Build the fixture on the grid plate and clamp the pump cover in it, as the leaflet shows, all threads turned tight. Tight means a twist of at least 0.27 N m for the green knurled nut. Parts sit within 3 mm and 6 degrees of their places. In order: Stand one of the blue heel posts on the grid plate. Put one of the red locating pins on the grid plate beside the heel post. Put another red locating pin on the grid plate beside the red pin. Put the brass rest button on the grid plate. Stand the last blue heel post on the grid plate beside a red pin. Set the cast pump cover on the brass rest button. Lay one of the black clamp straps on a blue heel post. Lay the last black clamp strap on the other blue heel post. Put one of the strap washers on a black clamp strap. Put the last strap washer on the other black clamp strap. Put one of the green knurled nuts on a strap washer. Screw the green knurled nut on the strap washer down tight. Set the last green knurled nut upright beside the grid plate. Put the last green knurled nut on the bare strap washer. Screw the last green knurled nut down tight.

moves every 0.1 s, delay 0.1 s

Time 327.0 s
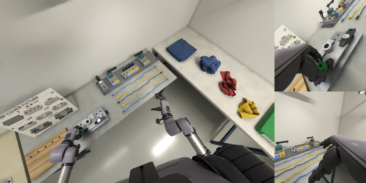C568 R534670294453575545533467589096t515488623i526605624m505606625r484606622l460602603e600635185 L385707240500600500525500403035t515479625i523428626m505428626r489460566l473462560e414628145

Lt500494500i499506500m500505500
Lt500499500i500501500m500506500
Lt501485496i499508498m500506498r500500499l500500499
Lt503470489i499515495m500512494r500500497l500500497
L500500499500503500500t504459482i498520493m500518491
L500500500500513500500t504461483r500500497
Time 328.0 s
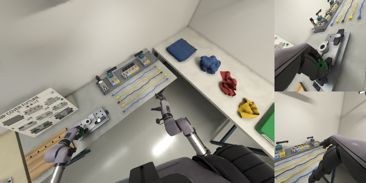C569 R534667294452575545532467589096t515488623i526605624m505606625r484606622l460602603e602633186 L385705238499600500495500400026t520473624i522431626m505433625r489460561l473462556e407620146

hold
Lt497462483r500499497l500499498
hold
L504500500500503499500
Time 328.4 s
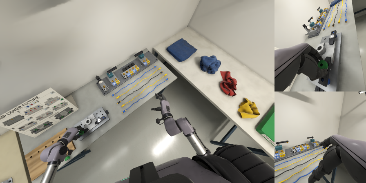C569 R534667294452575545532467589096t515488623i526605624m505606625r484606622l460602603e602633186 L384705238500600500480500402026t520473624i522430626m505434625r488459558l473462554e403618148

L504500500500510499500t497462483m500515493r500499499l500499498
L504500500500516500500
L504500500500514500500
hold
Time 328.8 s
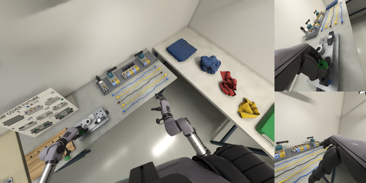C569 R534667294452575545532467589096t515488623i526605624m505606625r484606622l460602603e602633186 L384705238499600500469500405026t519473624i523430626m505434625r488458556l472461551e401617150

Lt496462483l500499500
hold
L505500499499503499500
L505500499499510499500
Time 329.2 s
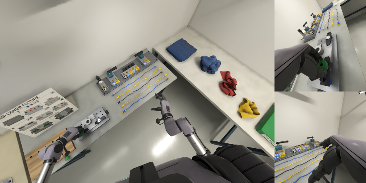C569 R534667294452575545532467589096t515488623i526605624m505606625r484606622l460602603e602633186 L384705238499600501465500406026t519473624i523430626m505434625r488457556l472460551e400617151

L504500499500517499500t495462483
L505500499500514499500
hold
Lt505465485i498525491
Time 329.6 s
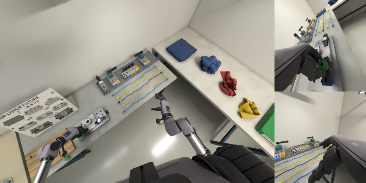C569 R534667294452575545532467589096t515488623i526605624m505606625r484606622l460602603e602633186 L384704239499600501451500413024t509472624i523430626m505435625r488457556l472460551e399617153

Lt514472488i498525491
Lt512478493i499519494m500509496
Lt504492499i500507499m500503499
Lt499500500i500499500m500499500
L505500496m500499500
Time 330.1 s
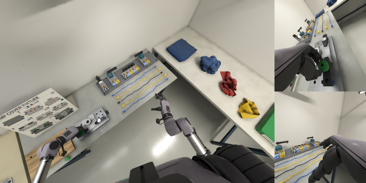C568 R534670294452575546533467589096t515488623i526605624m505606625r484606622l460602603e601635185 L383707240499600501449501414018t503467622i522431626m505437624r488457556l472460551e397620155

Lt500500499i500499499m500499499
Lm500500499
Lt501502499i500497500m500498499
Lt506508501i501494500m500495500r500501503l500501502
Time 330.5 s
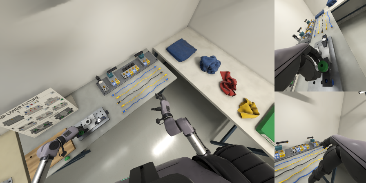C568 R534670294452575545533467589096t515488623i526605624m505606625r484606622l460602603e600635185 L384707240500600501449501414023t500470621i523430625m505433624r488457556l472460551e397619155

Lt511513502i501492500m500491500r500502506l501502505
Lt512512502i500496500m500490500r500502508l501503506
Lt511507502i500499500m500495501l500502505
Lt505501501i500502500m500500501r500501504l500501504
